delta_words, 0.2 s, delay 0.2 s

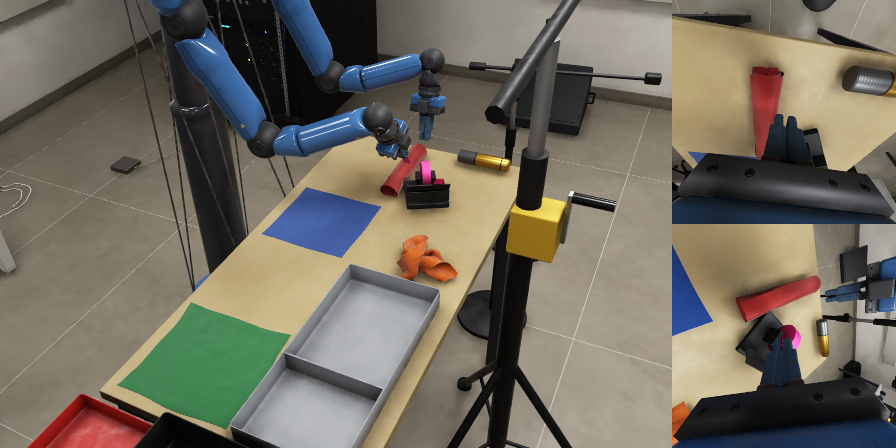R 123 1001 1630, 30 79 53, 41 -61 67, 2. L 209 1069 1834, -10 96 -27, 87 -5 -49, 5. Base. Camera 1165, -4 60 80, 100 6 0

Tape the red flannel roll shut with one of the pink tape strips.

R left 5 down 4 away 22 tipnear 1 cw 13 tipleft 2 close 1 L left 3 up 5 near 7 tipnear 3 ccw 2 tipleft 5 close 5
